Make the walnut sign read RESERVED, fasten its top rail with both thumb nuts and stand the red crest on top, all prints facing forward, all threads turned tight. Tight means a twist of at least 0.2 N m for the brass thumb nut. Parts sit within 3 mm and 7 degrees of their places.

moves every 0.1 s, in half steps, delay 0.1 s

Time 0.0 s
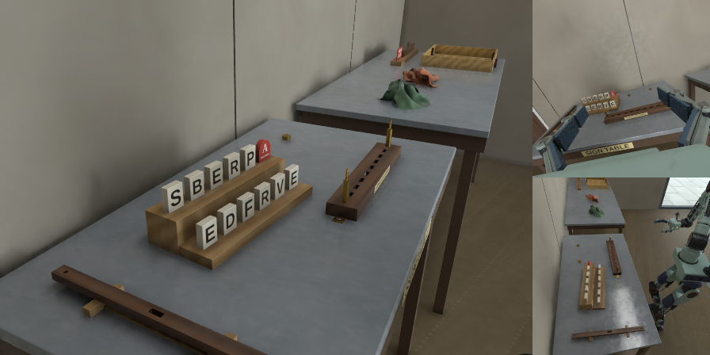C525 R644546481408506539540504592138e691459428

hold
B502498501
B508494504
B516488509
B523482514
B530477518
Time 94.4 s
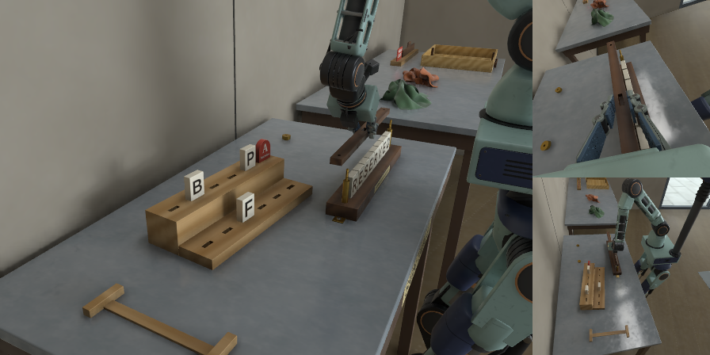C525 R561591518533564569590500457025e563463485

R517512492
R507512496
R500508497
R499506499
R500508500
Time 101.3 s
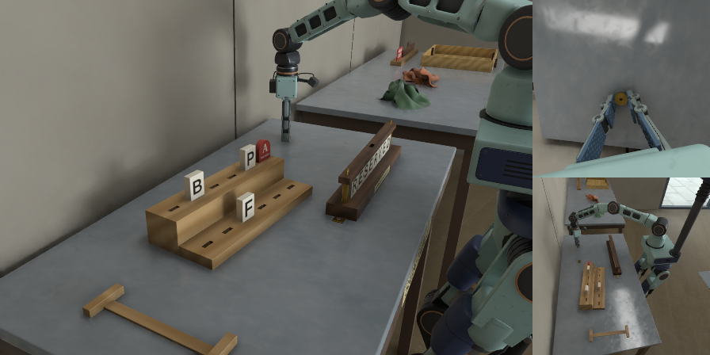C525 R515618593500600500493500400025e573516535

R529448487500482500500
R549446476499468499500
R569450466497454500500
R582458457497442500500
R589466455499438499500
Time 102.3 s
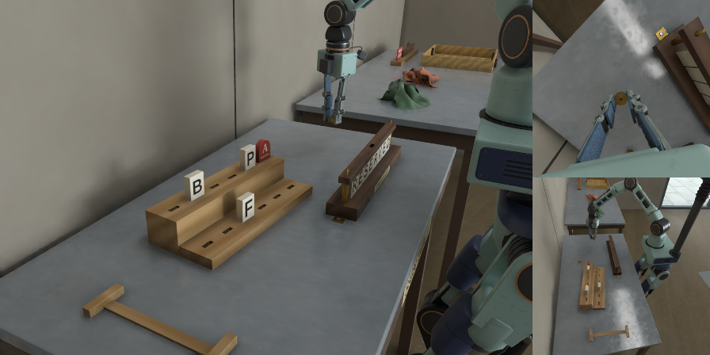C525 R550598575499600501568501427025e607476532

R588472454497440497500
R584474458497444497500
R578476461499448499500
R571478465497454500500
R559486470497468500500
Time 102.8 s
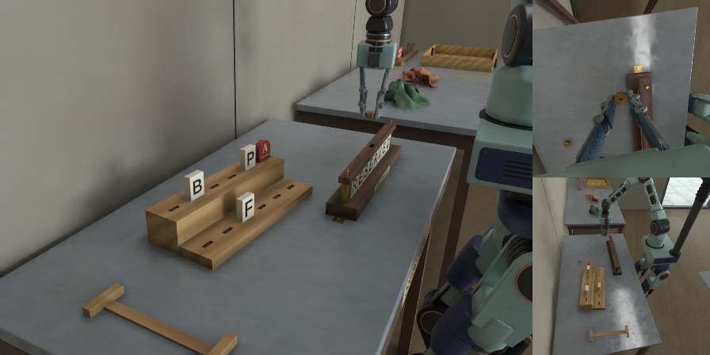C525 R574590563499600501597501474025e628463522

R549492476499480499500
R538500482499490499500
R526508487499496499500
R513508493
hold
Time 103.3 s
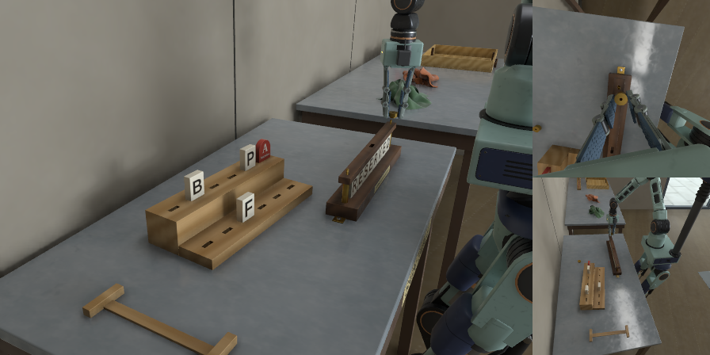C525 R586589557500600500600501492025e636459515

hold
hold
hold
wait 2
R497504517
R496508531
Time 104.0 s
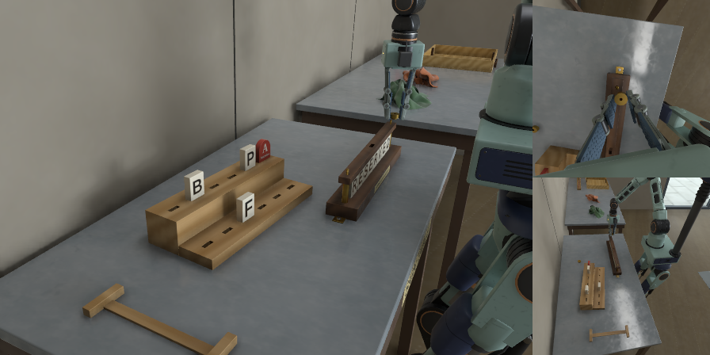C525 R587589557500600500600500492025e636459515

R496510522
R498508507500500500500
R500506500
R500508500
R500508500
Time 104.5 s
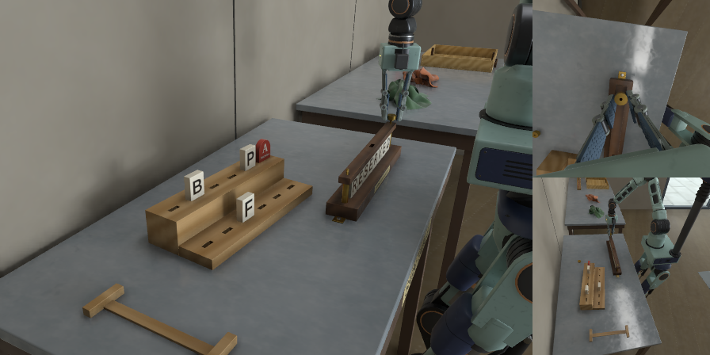C525 R586592561500600500600500492025e636462519

R500508500
hold
R500502500
hold
hold
R500504500
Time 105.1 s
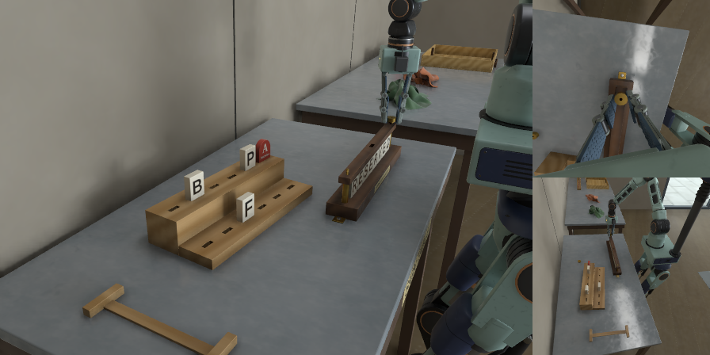C525 R586593561500600500600500492025e635463520

R500506500
R500508500
R500508500500506500500e501506507
R500510500500544500500e490500504
R500508500500584500500
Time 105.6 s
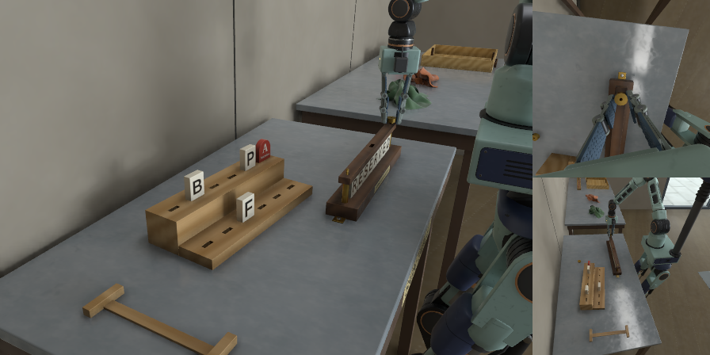C525 R586594561500600501599500486025e635463520

R501506499500600500500
R501504499500604500500
R501504499500606500500
R501504499500604500500
R503504497500606500500
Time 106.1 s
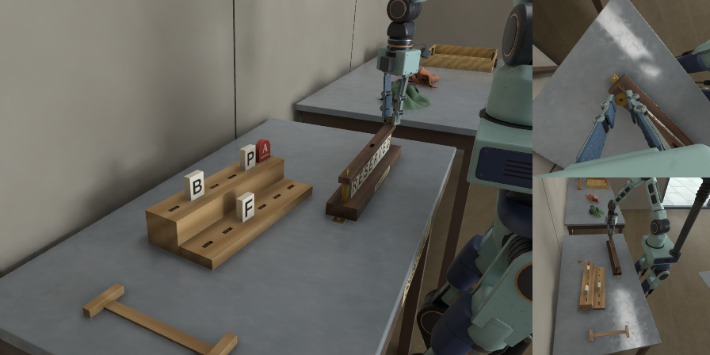C525 R586594562500600500547500412024e626459518

R503504497500606500500
R503504497500606500500
R503504494500606500500
R503504494500608500500
R503504494500608500500
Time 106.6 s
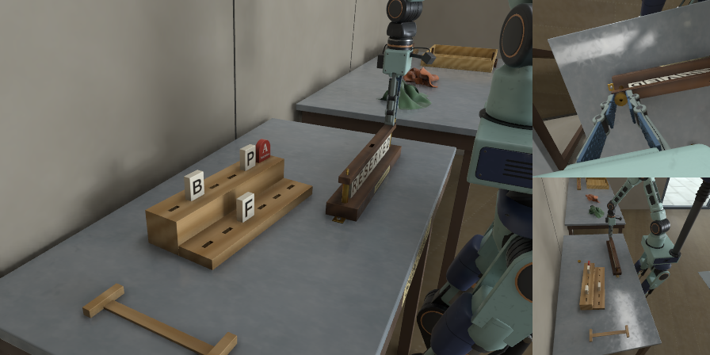C525 R586594562499600500451500413024e617456515

R503504494500604500500e472496490
R502502493500606500500
R502502493499604499500
R502502493499606499500
R502502493500608500500
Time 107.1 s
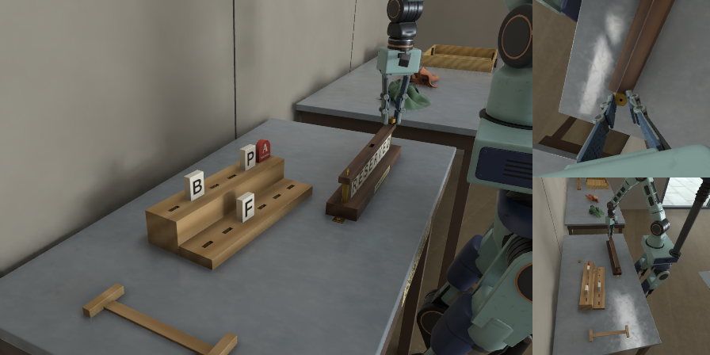C525 R586594562499600500400500491024e608455512

R502502493500608500500
R499502493500606500500
R499502493500606500500
R499502493500606500500e473502492
R499502493500606500500
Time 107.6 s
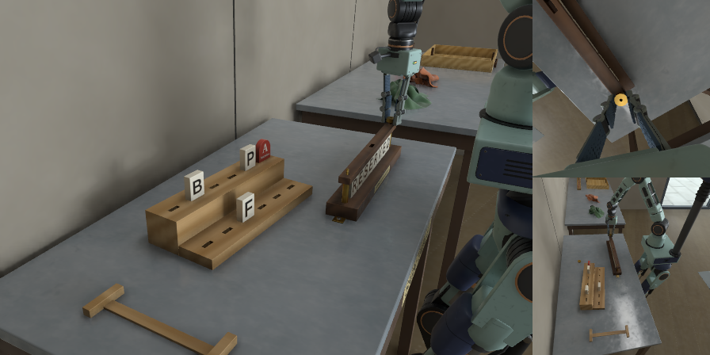C525 R586594562500600500439500579024e599455509

R499502493500604500500
R497502494500604500500
R497502494501606501500
R497502494501604501500
R499500496500606500500
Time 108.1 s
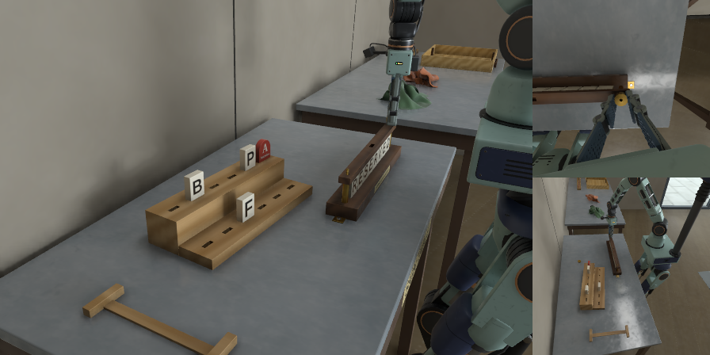C525 R586595562500600500533500594024e590456507

R499500496500596500500
R497500497500560500500
R497500497500524500500
hold
hold
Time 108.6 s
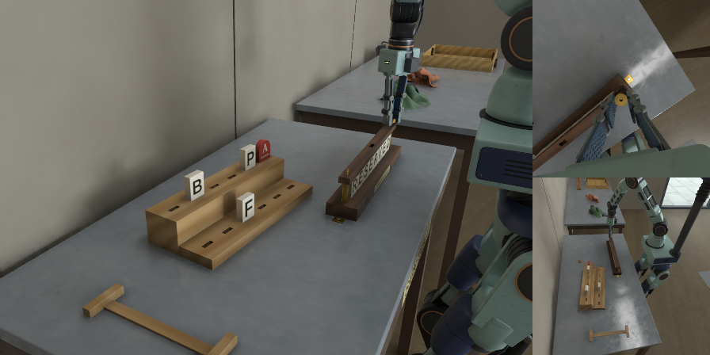C525 R586595562500600500579500562024e584458504

R499500499500500500510
hold
R499500499
hold
R500500500500492500500
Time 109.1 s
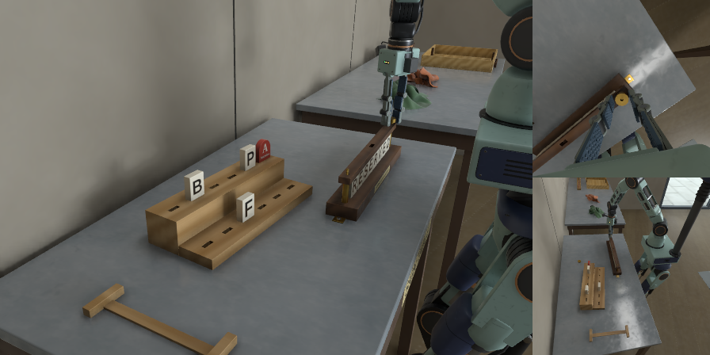C525 R586595561500600500579500562034e583458504

R500500500500452500500
R500500500499412499500
R501500499499394499500e542490513
R501500501500390500500
R501500501499388501500
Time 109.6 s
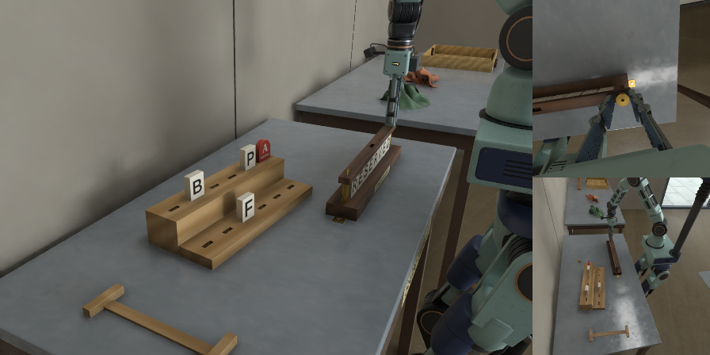C525 R586595561500600500524500597034e589457506

R500502500499392501500
R499500501500390500500
R500500500500390500500
R500500500497392500500
R501502499497392500500
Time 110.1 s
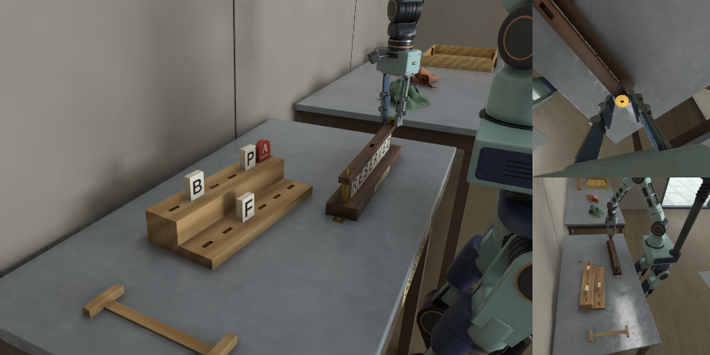C525 R586595561500600500428500569034e599455509

R500502500500392500500
R500500500500388500500
R500500500497390500500
R500502500497390500500e540504514
R501502499500392500500
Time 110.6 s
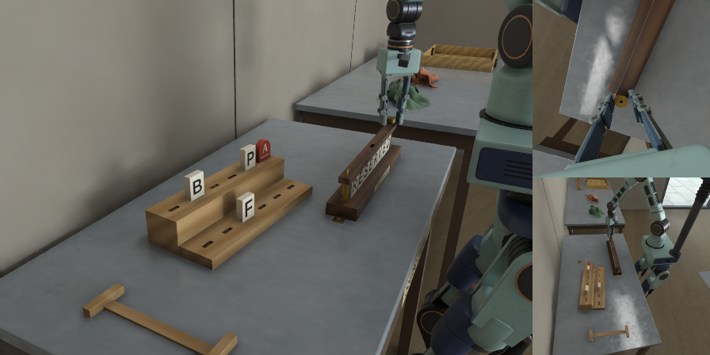C525 R586595561500600500404500472034e607455512

R501502499500392500500
R499502499500390500500
R500502500499390499500
R501502499499388499500
R501502499497390500500
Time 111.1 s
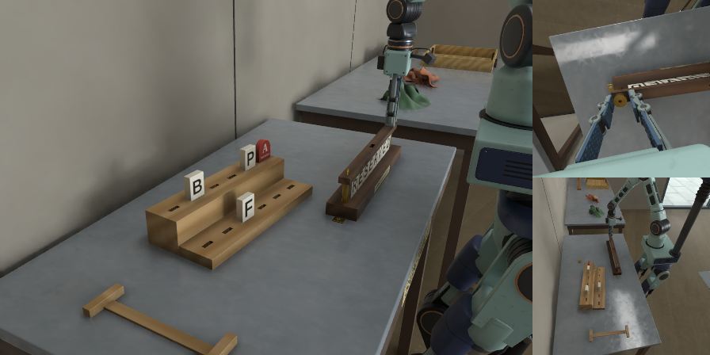C525 R586594561500600500476500403034e617457515

R500502500499392501500e542514516
R501502501500392500500
R500502500500392500500
R500502500500388500500
R501502501500392500500e542520516
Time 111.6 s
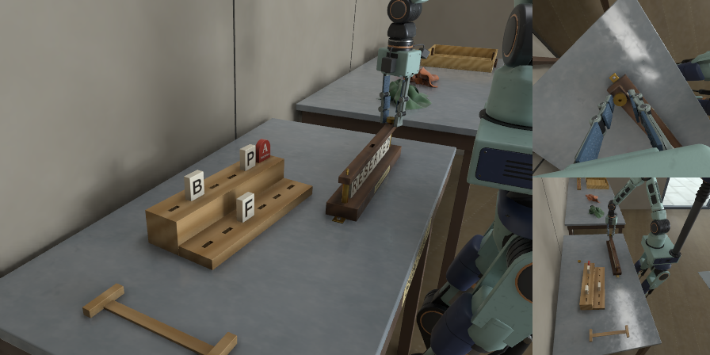C525 R586595561500600500572500430034e627460518

R500500500500400500500
R500500500500438500500
hold
hold
hold
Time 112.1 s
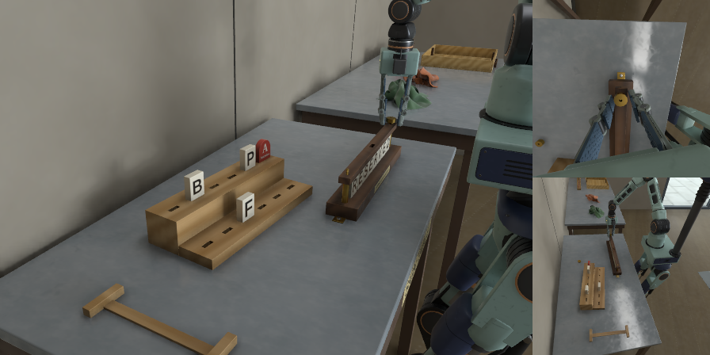C525 R586595561500600500598500483034e635463521

R500500500500500500466
hold
hold
hold
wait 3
R500502500
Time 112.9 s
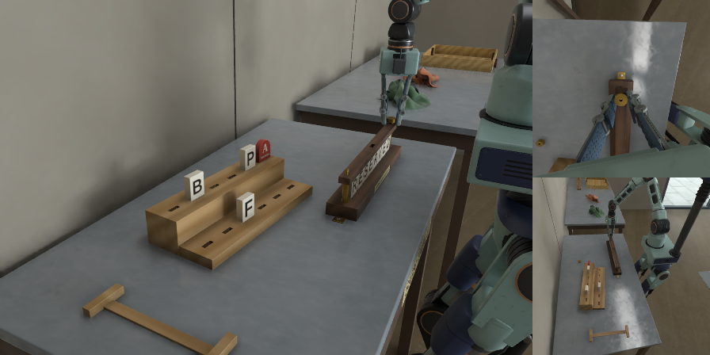C525 R586594561500600500599500483025e635463521

hold
hold
R500502500500526500500
R500502500500570500500
R501502499500600500500
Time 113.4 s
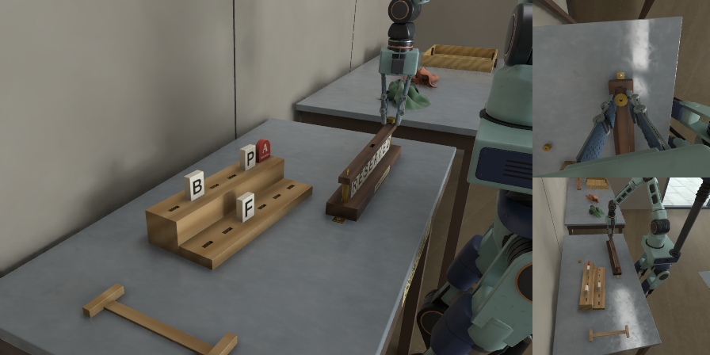C525 R586594561500600500595500468024e634463520

R501502499500608500500
R501502499500610500500
R503502497500610500500
R503502497500610500500e468490489
R503502497500612500500
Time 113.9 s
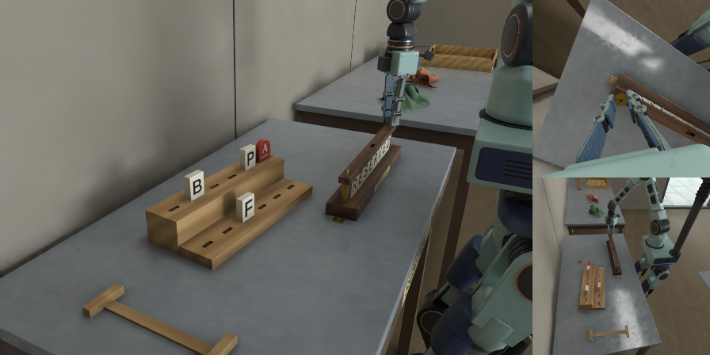C525 R586595562499600500521500402024e624458517

R504502496501610499500
R504502496501610499500
R503502494500610500500
R503502494499610499500
R503502494499608499500
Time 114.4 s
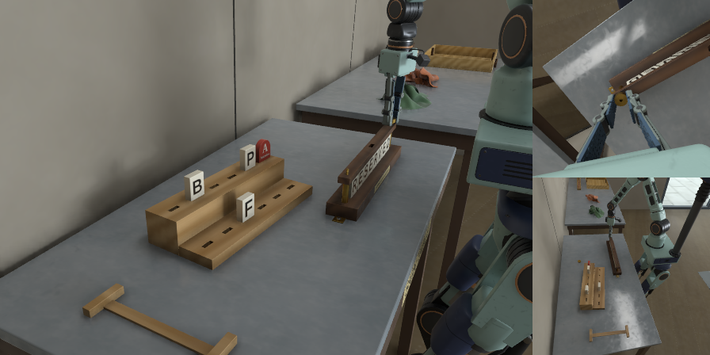C525 R586595562499600501426500433024e614456514

R502502493500608500500
R502502493500612500500e469498490
R502500493500610500500
R502500493500610500500
R500500492500610500500
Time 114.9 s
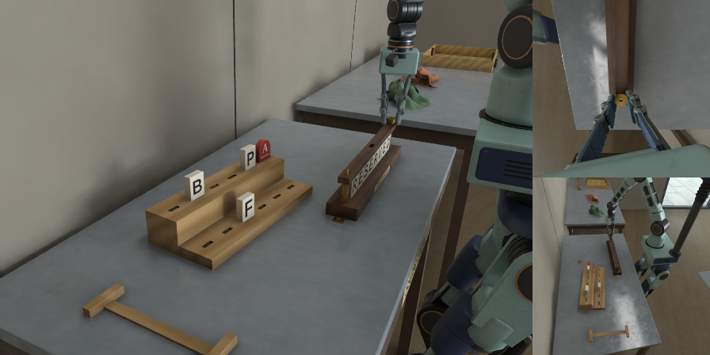C525 R586595562500600501405500530024e605455511

R499500493500610500500
R499500493499610501500
R499500493500608500500
R499500493500610500500e471502489
R497500494500610500500
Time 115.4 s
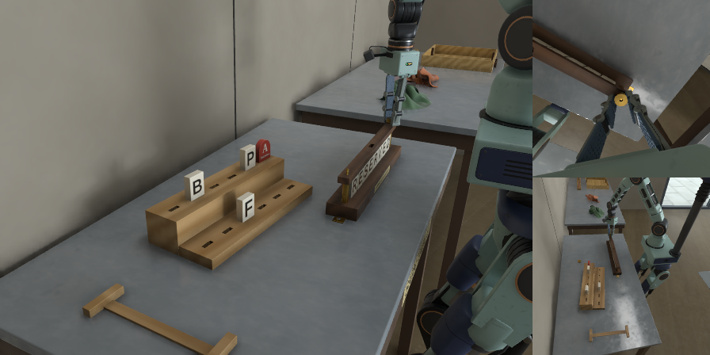C525 R586595562500600500477500597024e595456508

R497500494500612500500
R497500494500608500500
R499500496501610499500
R497500497501584499500
R497500497501540499500
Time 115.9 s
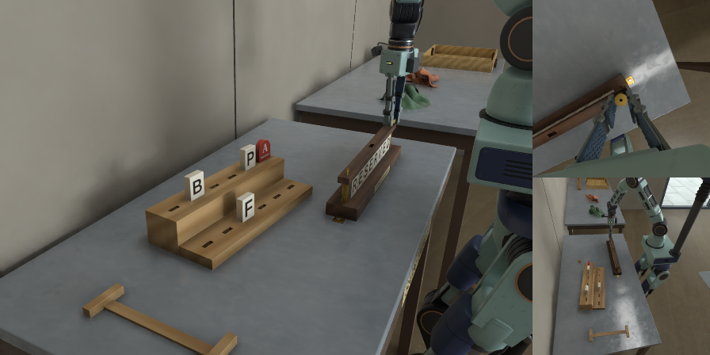C525 R586595562500600500571501570024e585458505

hold
hold
R499500499500500500510
hold
hold
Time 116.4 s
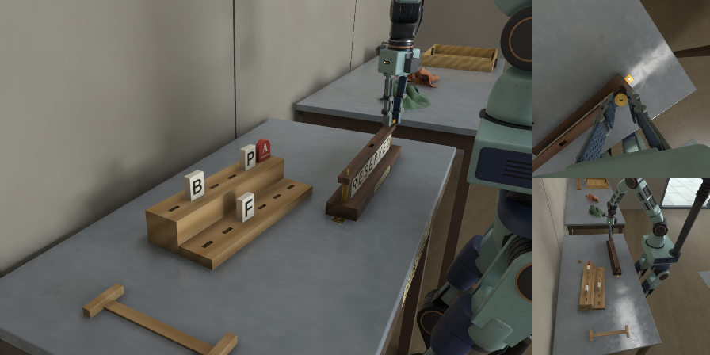C525 R586595561499600499579501562029e584459505

R500500500
R500500500501492499500
R500500500500452500500
R501502499500412500500
R501502499500392500500
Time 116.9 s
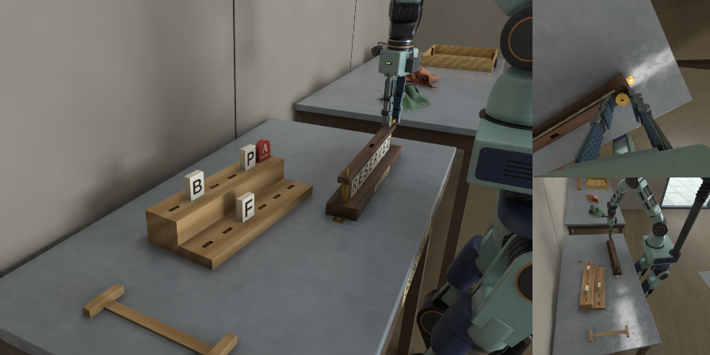C525 R586595561500600500561500579034e585458505

R501502499499390499500e540492514
R500502500499390499500
R501502501499392501500
R500502500499392501500
R500502500500390500500
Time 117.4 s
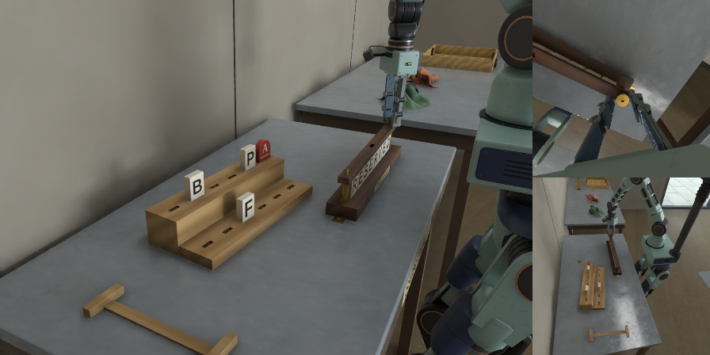C525 R586595561500600500462500592034e595456508

R500502500500392500500
R500502500500390500500
R500502500499390499500
R499500501499392499500
R500500500497390500500
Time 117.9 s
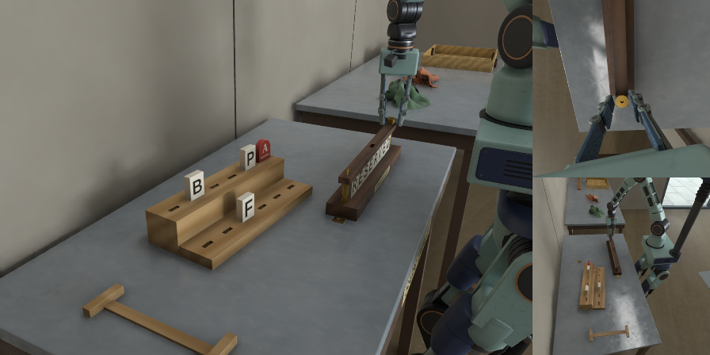C525 R586595561500600500401500514034e604455511

R501502499497390500500e542504516
R501504499500392500500
R501504499500392500500
R501504499499392499500
R500504500499392499500
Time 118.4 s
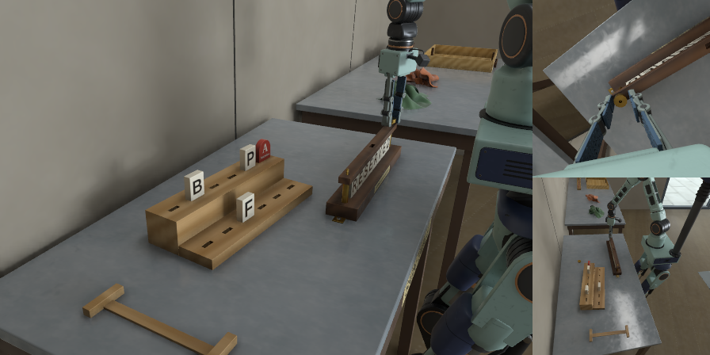C525 R586595561499600500438500421034e614456514

R500504500499390499500
R501504499499390499500
R503504500499392499500
R503504500500388500500e542516516
R501504501500390500500
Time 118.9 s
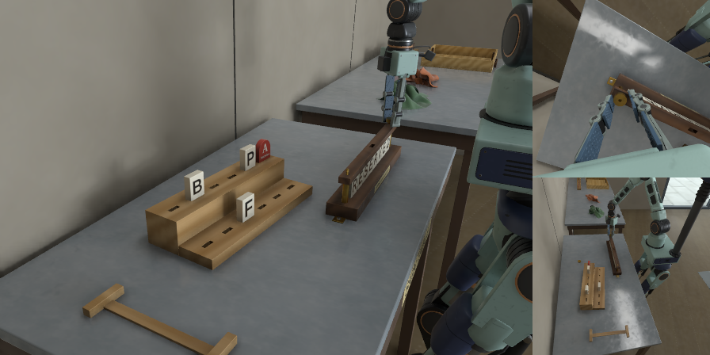C525 R586594561500600500537500407034e623458517

R503504500500390500500
R500504500500388500500
R499502499500398500500
R500500500500438500500
hold
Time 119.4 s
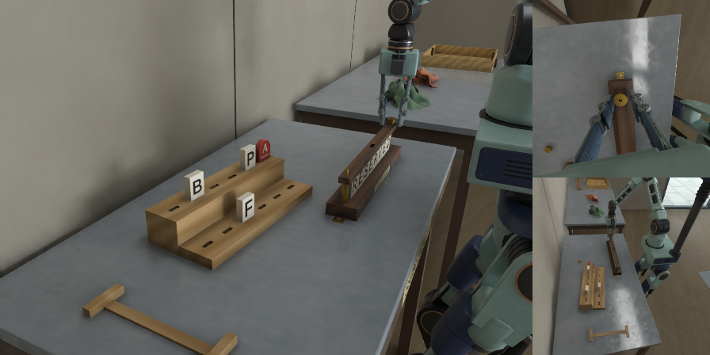C525 R586595561500600500598500479034e634463520

R500500500500498500500
hold
R500500500500500500490
R500500500500500500466
hold
hold
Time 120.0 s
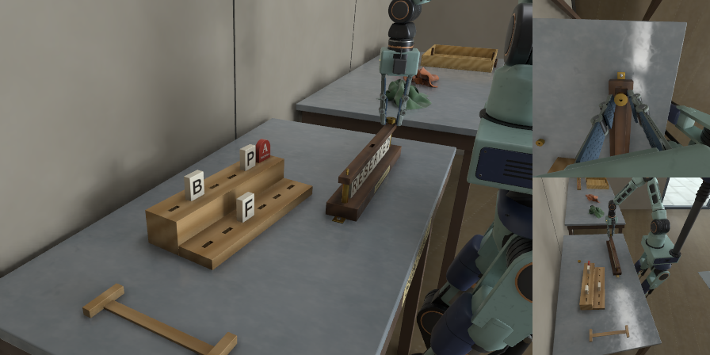C525 R586594561499600500599501483025e635463521

R500504500
hold
R500504500500526500500e496500501
R500504500500570500500
R500504500500600500500
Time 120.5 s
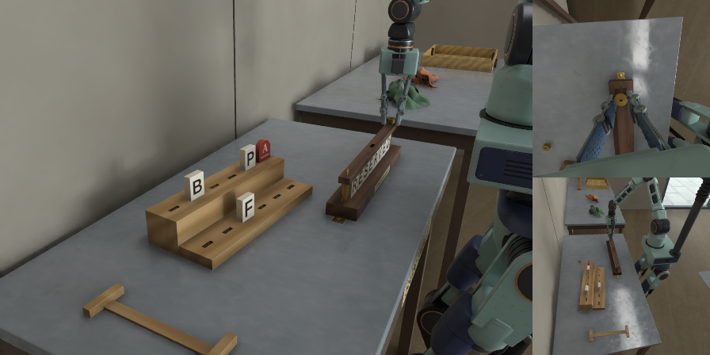C525 R586594561499600500595501469024e634463521

R501504499500610500500
R501504499500614500500
R503504497500612500500
R503504497500612500500
R503504497501612499500
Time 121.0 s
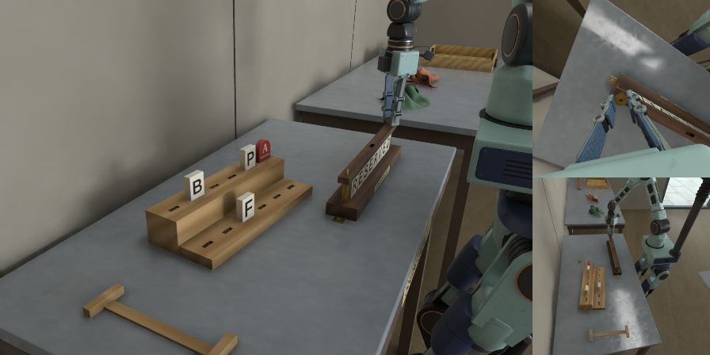C525 R586595562499600500522500403024e624459517

R504504496501612499500e465492489
R504504496500612500500
R503504494500610500500
R503504494499614499500
R503504494499612499500
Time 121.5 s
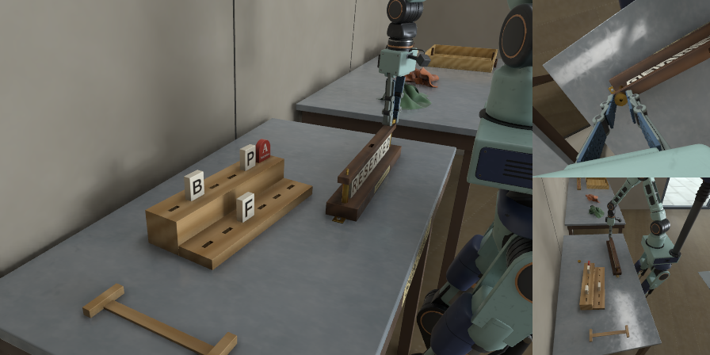C525 R586595562499600501427500431024e615456514

R502504493500614500500
R502502493500614500500
R502502493499612499500
R502502493499610499500
R499502493500610500500
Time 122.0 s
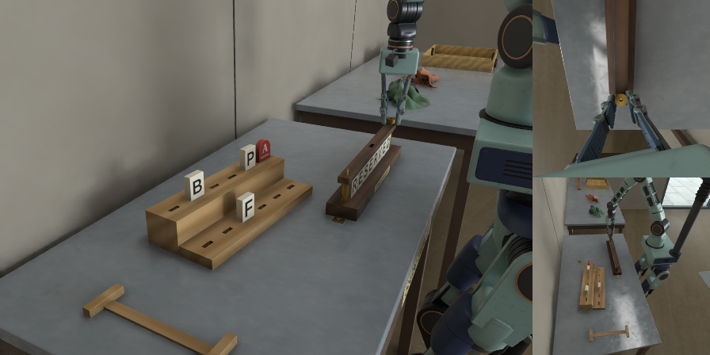C525 R586595562500600501405500530024e604455511

R499502493500610500500e471502492
R499502493500614500500
R499502493500614500500
R499502493501612501500
R497502494501612501500
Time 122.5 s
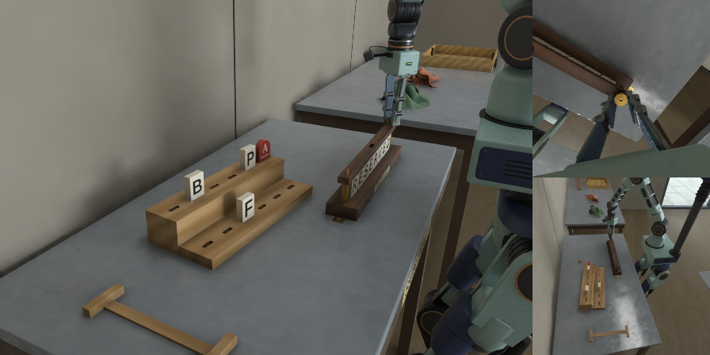C525 R586595562500600500477500597024e595456508

R497502494500612500500
R497502494500610500500
R499502496500610500500
R497502497500584500500e475508491
R497502497501542499500
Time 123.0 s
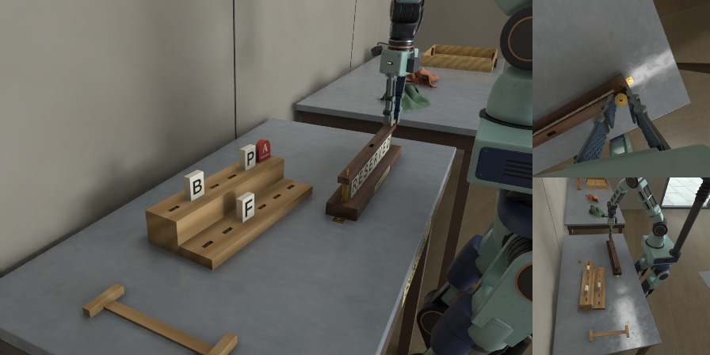C525 R586595562500600500571501570024e585458505

hold
hold
R499502499500502500510
hold
hold
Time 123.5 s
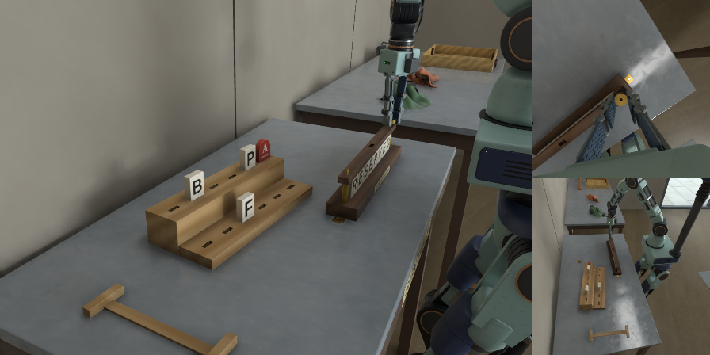C525 R586595561499600500578501562027e584458505

R499502499
R499502499500492500500
R499502499500454500500
R501502499499412499500
R503504500499394499500
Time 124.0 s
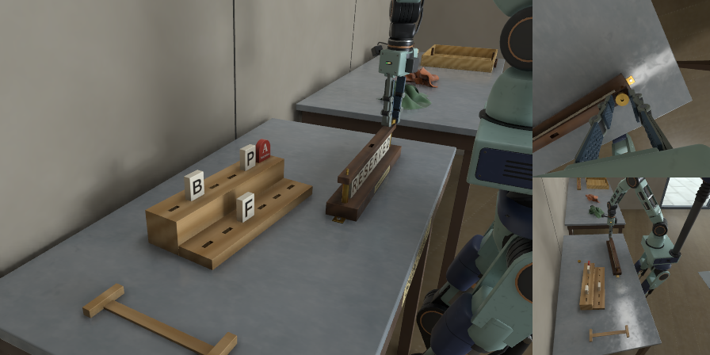C525 R586595561500600500562500579034e586458505

R501504501500388500500
R503504500500392500500
R503504500500390500500
R503504500500390500500e540494514
R500504500500388500500
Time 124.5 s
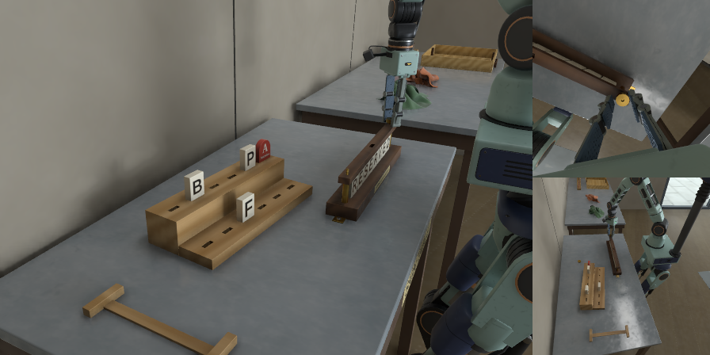C525 R586595561500600500463500593034e594456508

R500504500500390500500
R500504500499390499500
R500502500499390499500
R499500501500390500500
R500500500499392501500
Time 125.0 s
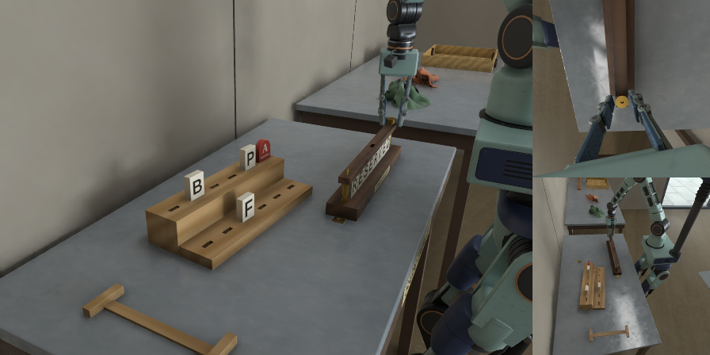C525 R586595561500600500401500514035e604455511

R503502497497390500500
R504504496499388499500e542506516
R503506497499390499500
R503506497499392501500
R503506497499392501500
